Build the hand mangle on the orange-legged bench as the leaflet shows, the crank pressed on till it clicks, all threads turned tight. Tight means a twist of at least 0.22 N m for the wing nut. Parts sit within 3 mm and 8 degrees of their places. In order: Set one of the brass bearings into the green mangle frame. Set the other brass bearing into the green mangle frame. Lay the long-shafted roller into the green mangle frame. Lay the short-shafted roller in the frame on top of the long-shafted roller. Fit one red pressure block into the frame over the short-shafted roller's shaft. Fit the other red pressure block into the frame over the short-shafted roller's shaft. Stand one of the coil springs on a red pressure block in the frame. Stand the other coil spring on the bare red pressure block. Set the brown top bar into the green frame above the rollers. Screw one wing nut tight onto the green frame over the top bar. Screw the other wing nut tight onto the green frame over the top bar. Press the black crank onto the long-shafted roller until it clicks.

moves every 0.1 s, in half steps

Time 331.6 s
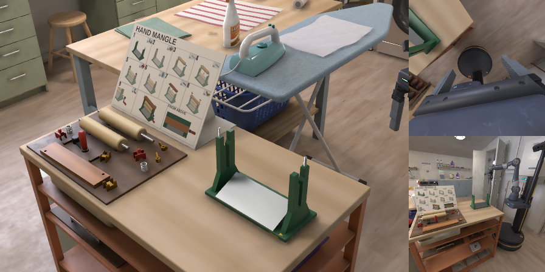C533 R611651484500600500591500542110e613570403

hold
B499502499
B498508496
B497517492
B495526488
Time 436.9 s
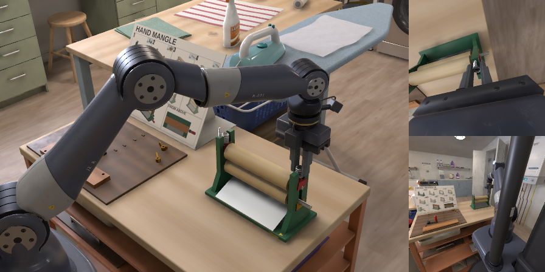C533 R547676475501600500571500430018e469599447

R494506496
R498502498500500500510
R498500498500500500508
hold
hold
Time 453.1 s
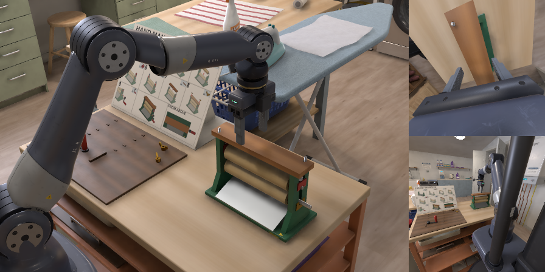C533 R520664500500600500574500567068e451586454

R412488562500514500500
R410496564500516500500
R408500564500516500500
R412512562502516500500
R414526560502516502500
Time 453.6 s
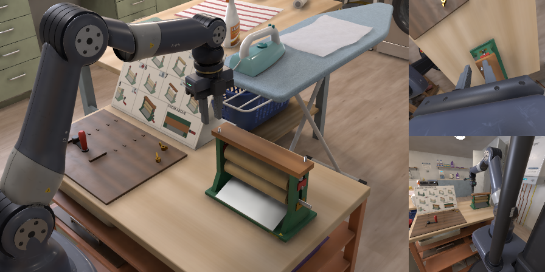C533 R496664517501600500583499556029e439582459

R420544556500514502500
R424558552500514500500
R428566550500516500500
R432570548502516502500
R434570546502514502500
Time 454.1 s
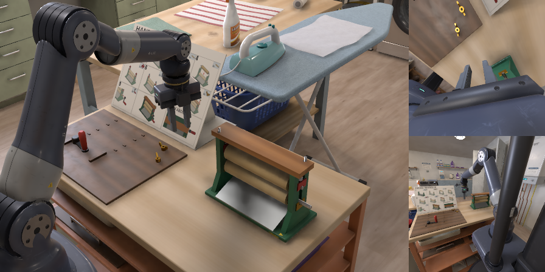C533 R475680532500600500590500543029e434584468

R434570544500514500500
R438566542500514500500
R446560538502512500500
R458550530502510500500
R466542522502508500500
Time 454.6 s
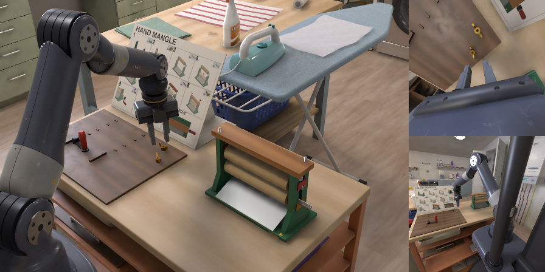C533 R460697543501600500595500532029e431591480

R480532512502506502500
R490524504
R498514500500502500500
R500504498
R500498498
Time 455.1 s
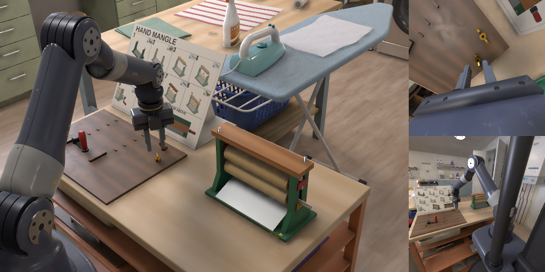C533 R457704545500600500596500529029e430594483

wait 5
R502498498
hold
hold
hold
R502514498500498500500
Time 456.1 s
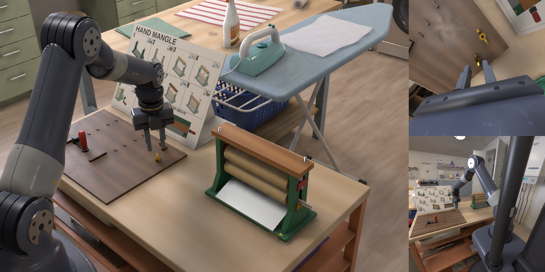C533 R457704545500600500596500529029e431594483

R502532498
R502540498
R502538496
R502532496
R500522498
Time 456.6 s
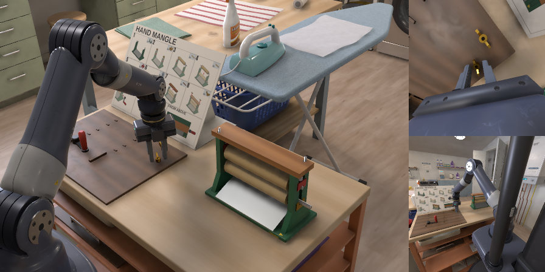C533 R458714545500600500596500529029e433598487

R500510498
hold
hold
R500498498502500502472
hold
R500498498500500500500
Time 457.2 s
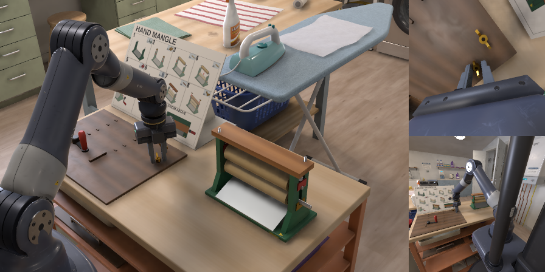C533 R458714545499600500596501529019e433599487

hold
hold
hold
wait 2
R500478496
R502456494500498500500
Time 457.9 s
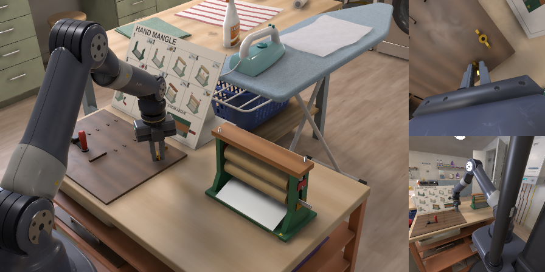C533 R458712545500600500596500530014e433598487

R514434486500492500500
R530422478500486500500
R546416464500480500500
R558418456500478500500
R566422450500476500500
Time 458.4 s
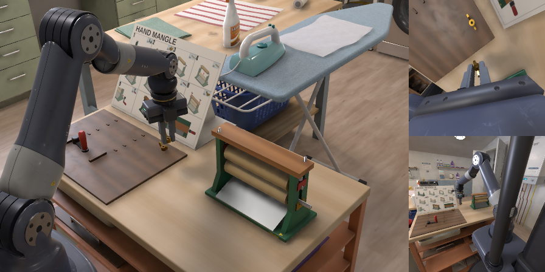C533 R469691537500600501590500545014e433589475

R568426448500476500500
R568426448500476500500
R566428450498476500500
R568426450498476498500
R568426448500476498500
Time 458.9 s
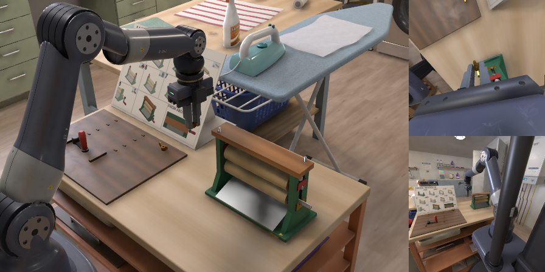C533 R487671524500600500577500564014e437583464

R570430446500476500500
R572434446500476500500
R576448442500476500500
R580460438500476500500
R586476434498476500500
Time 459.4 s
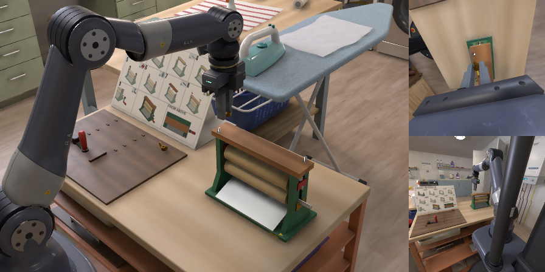C533 R508657508499600501560500580014e443583456

R588488434498476498500
R590494434500476498500
R588498434500476500500
R588500434500476500500
R584500436500478498500
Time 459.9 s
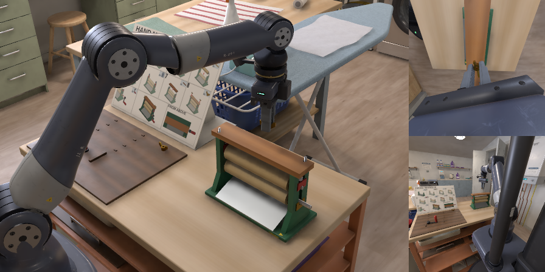C533 R533656491499600500541500591014e457590453

R580500438500478498500
R572502446500480500500
R558504456500484500500
R546508464500488498500
R528514476500492498500
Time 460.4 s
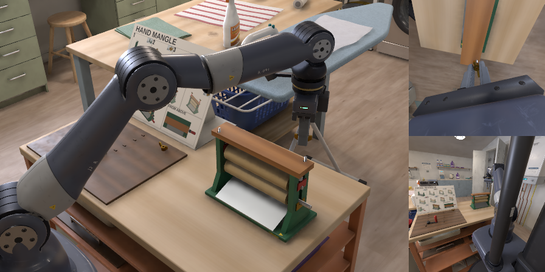C533 R549658479500600500526500596014e470600449

R512518488
R502512496
hold
hold
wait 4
R496498500
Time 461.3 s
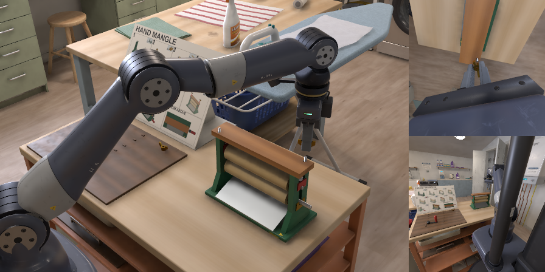C533 R550660478500600500526500597014e471602449

hold
hold
hold
R498502500
R498506500500500502500
R500508500
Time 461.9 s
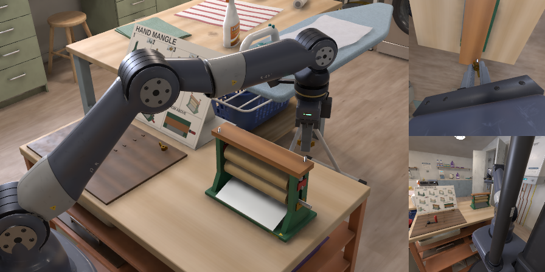C533 R550661478499600500525500597014e471602449

R500510500
R498510498
R498510498
R498508498
R498510498
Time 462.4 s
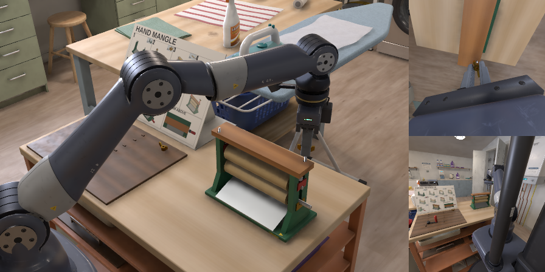C533 R550664478499600500526500597014e472602449

R498508500
R498508500
R498508498
R498508498
R498508498
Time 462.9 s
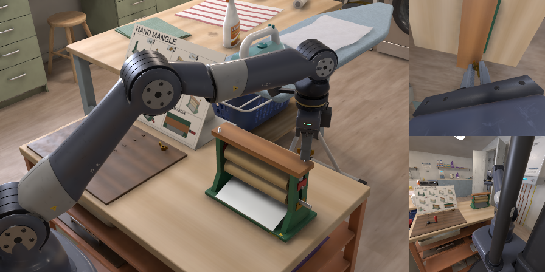C533 R550667478499600500526500597014e472603449

R498508500
R496508500
R496506500
R496504500
hold
hold
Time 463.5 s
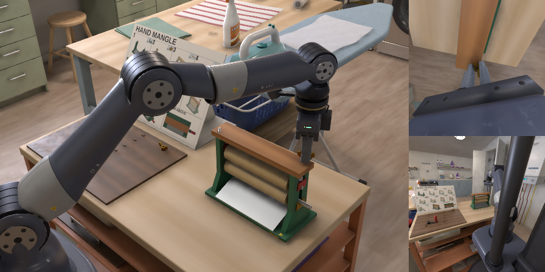C533 R551668478499600500526500597014e472603449

R496504500500542500500
R496504500500586500500
R496504500500606502500
R496504500500606502500
R496504502500606500500
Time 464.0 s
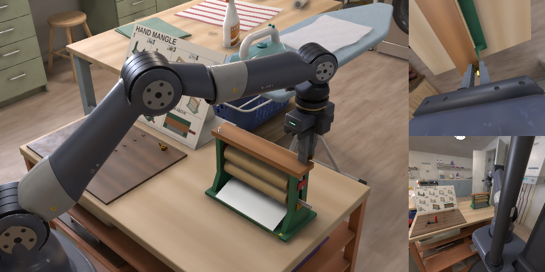C533 R551668478499600500582500557014e472603449

R496504502500606500500
R496504502500608500500
R496504502500606502500
R496504502500606502500
R496504502500606500500
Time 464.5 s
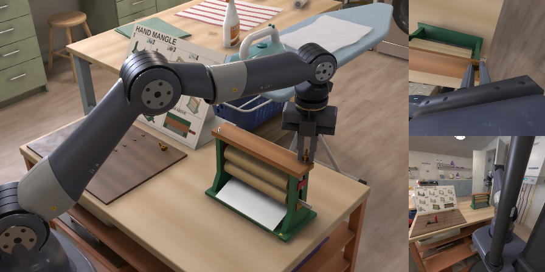C533 R551668478500600501593501464014e472602449

R496504502500606500500
R496504502500606500500
R496504500500606500500
R498504500500606500500
R498504500500606502500
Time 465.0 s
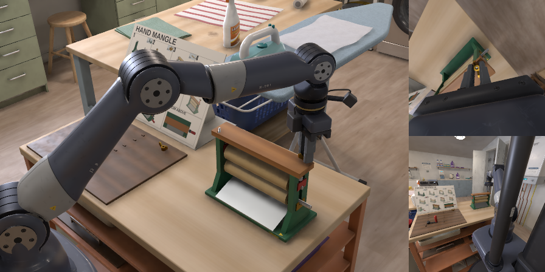C533 R551668478500600500522500402014e471602449

R498504500500608500500
R498504500500608500500
R498504500500608500500
R496504500500606500500
R496504500500606500500
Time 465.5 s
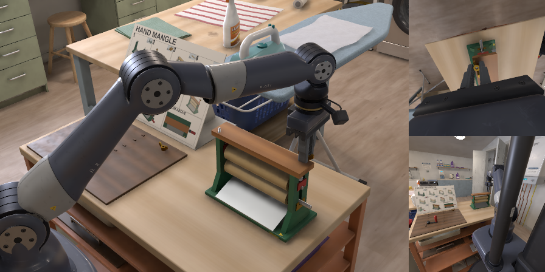C533 R551668478500600500430500429014e472602449

R496504500500606500500
R496504500500606500500
R496504500498606500500
R496504500498606500500
R496504500500606500500
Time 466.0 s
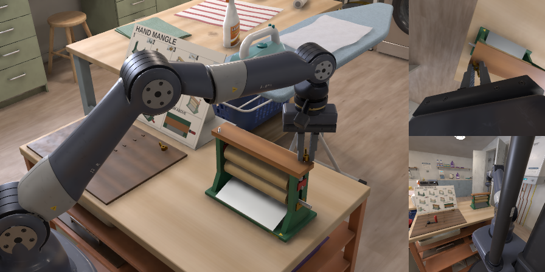C533 R551668478500600499402500519014e472602449

R496504500500606500500
R496504500500608500500
R496504500500600500500
R496504500500564500500
hold
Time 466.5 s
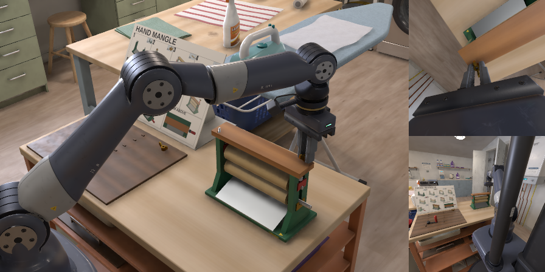C533 R551668478499600499449500586014e472603449

hold
hold
R498498500500500500500
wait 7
R496500500500488500532
R496502500500470502500
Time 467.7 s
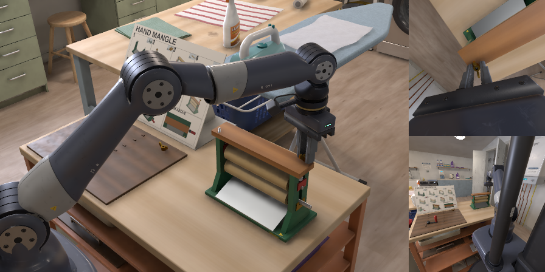C533 R550669479499600499445500583022e472603449

R496502500500438502500
R498500498500410500500
R498500498500396500500
R498498498502394500500
R500498498502392500500
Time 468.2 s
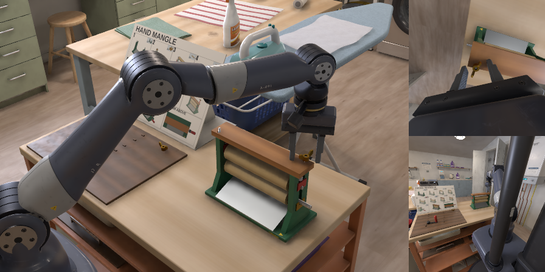C533 R550669479499600499401499512046e472603450

R500498496500392500500
R498498498500394500500
R498498500500394502500
R498498498500394502500
R498500498500392500500
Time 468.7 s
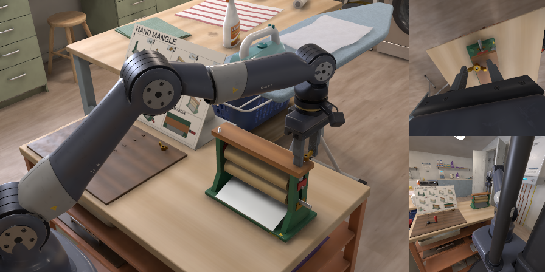C533 R551669478500600499437499423046e472603450

R498498498502394500500
R498498500500394502500
R498498498500392502500
R498498500500392500500
R498498498502394500500
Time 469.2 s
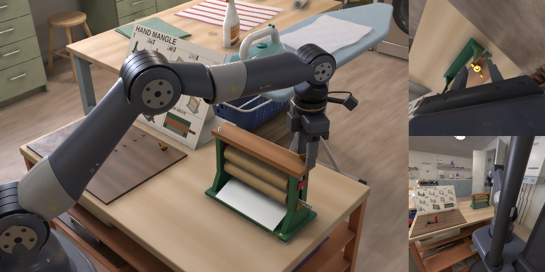C533 R551669479500600499531499405046e472602449

R496498500502392500500
R498498498500394500500
R498498500500394500500
R498500500500392502500
R498498498500394502500
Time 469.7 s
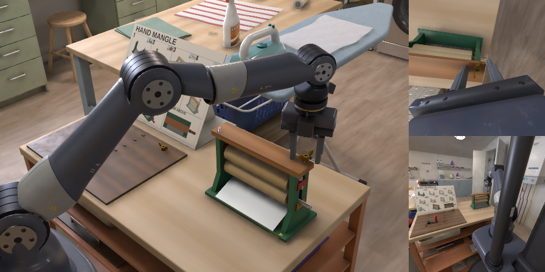C533 R550669479499600500597501474046e472602449

R498498498500394500500
R498498498502392500500
R498498500502392500500
R498498498500394500500
R498498498500394500500
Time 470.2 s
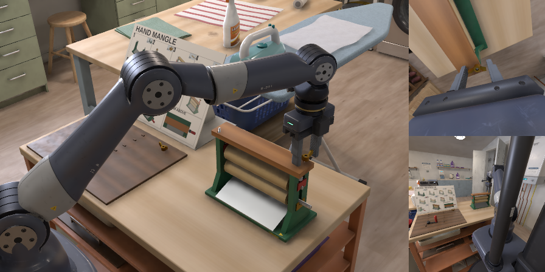C533 R550669478499600500574501568046e472603449

R498498498500394500500
R498498498500394500500
R498498500502396500500
R498498500502412500500
R498498498500434500460
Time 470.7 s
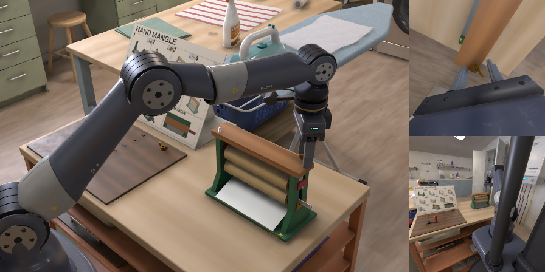C533 R550669478499600500493500600046e472603449

R498498498500462500460
R498500498500484500460
R498500498500496500467
hold
hold
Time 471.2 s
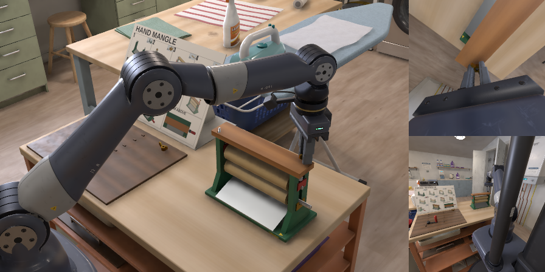C533 R550669478499600499481500598014e472603449

hold
R498498500500546500500
R498498500500590500500
R498498500500606498500
R498498500498606498500
